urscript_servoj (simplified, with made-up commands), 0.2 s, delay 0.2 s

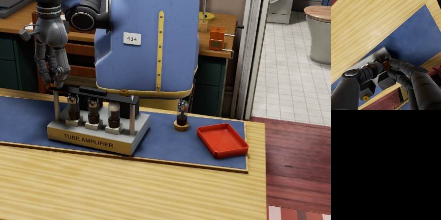R joints 156 34 -138 120 -62 42 -56, 619 -236 192, 0 1 -100, -77 -63 0, 13, tips 0 -19 176, 15 18 178, -15 16 177. Torso joints 453. Camera 1725 33 725, -87 3 -49, 1 100 5
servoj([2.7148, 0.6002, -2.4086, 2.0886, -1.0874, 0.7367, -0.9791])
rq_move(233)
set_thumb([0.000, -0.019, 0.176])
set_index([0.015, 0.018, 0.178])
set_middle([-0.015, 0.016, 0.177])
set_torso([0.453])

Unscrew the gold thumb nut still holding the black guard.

servoj([2.7540, 0.5617, -2.4744, 2.0945, -1.0149, 0.7548, -1.7731])
rq_move(255)
set_thumb([0.000, -0.007, 0.171])
set_index([0.015, 0.007, 0.174])
set_middle([-0.015, 0.008, 0.174])
